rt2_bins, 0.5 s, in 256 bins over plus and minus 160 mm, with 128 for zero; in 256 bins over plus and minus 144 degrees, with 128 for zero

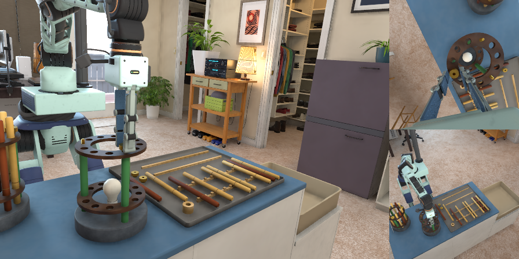R 695 -68 941, 0 0 -100, -99 13 0, 33. Base. Camera 1232 -363 1131, -71 66 -25, 67 74 7

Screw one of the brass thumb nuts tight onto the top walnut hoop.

0 128 128 128 128 128 176 254 128 128 128
